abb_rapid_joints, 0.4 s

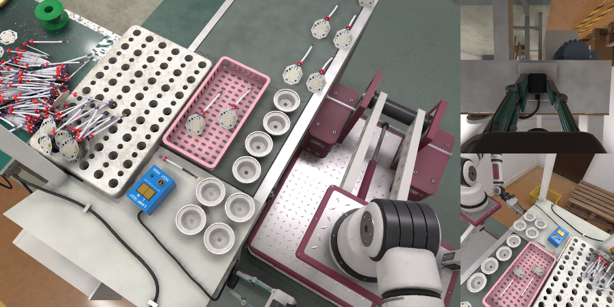R joints -25 79 -14 138 -91 51 38, 550 -210 667, -1 -95 -31, 100 -1 0, 35. Torso joints 300. Camera 589 -210 1660, -33 -20 -92, -51 86 0
MoveAbsJ [-25.3,78.9,-14.3,138.1,-90.8,50.7,38.0], vmax, fine, tool0;
g_MoveTo 35.1;
Set_torso [300.5];

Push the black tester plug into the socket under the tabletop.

MoveAbsJ [-25.2,79.0,-14.3,138.0,-90.8,50.7,38.0], vmax, fine, tool0;
g_MoveTo 44.3;
